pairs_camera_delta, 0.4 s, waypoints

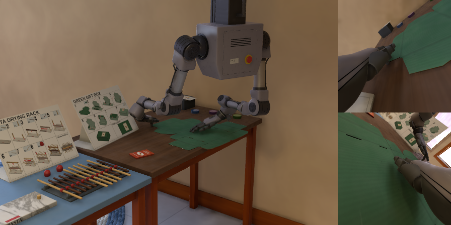R 232 144 2806, -14 95 27, -99 -12 -9, 29, tips 56 104 74, 30 143 97, 5 152 103, -20 145 98, -44 120 88. L -123 113 2851, 8 87 49, -34 48 -81, 11, tips 56 -104 74, 30 -143 97, 5 -116 123, -20 -142 102, -44 -121 87. Base. Camera 1707, 0 -96 -28

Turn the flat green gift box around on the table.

R: position x=-12 y=+1 z=+3 rotation rx=-0.2 ry=+0.0 rz=-1.4 grip=-2 thumb thumb_x=+0 thumb_y=+0 thumb_z=+0 index index_x=+0 index_y=+0 index_z=+0 middle middle_x=+0 middle_y=-3 middle_z=+4 ring ring_x=+0 ring_y=+0 ring_z=+1 little little_x=-1 little_y=+1 little_z=-2 | L: position x=+24 y=-13 z=+43 rotation rx=-1.6 ry=-1.5 rz=+0.2 grip=+1 thumb thumb_x=+0 thumb_y=+0 thumb_z=+0 index index_x=+0 index_y=+1 index_z=+1 middle middle_x=+0 middle_y=+2 middle_z=+1 ring ring_x=+0 ring_y=-1 ring_z=-2 little little_x=+0 little_y=-1 little_z=-2 | base forward=+0 left=+0 turn_left=+0.0
